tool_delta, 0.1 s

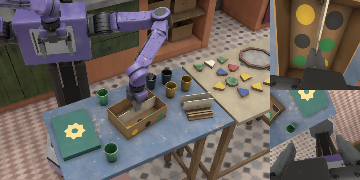R -315 664 931, 0 100 0, -99 0 -14, 94. L 1 935 885, -1 100 1, -61 -1 79, 2. Base. Camera 1010, -1 68 73, 100 1 0

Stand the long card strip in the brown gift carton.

R500500500 L500500517500500500498 B500500500
